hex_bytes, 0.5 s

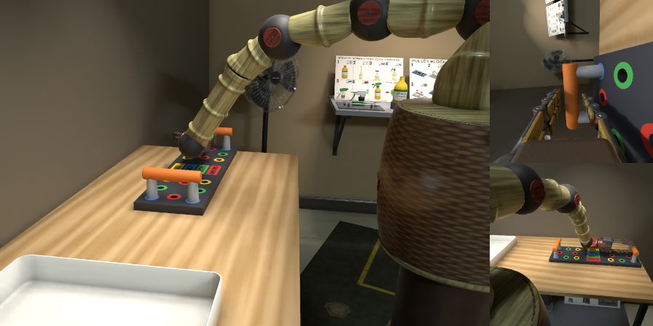R -114 354 1457, 13 9 99, -2 100 -9, 47. Base. Camera 444, 1 31 95, 100 -3 0

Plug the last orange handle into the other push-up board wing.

7F266568C5B36B9746640800800800
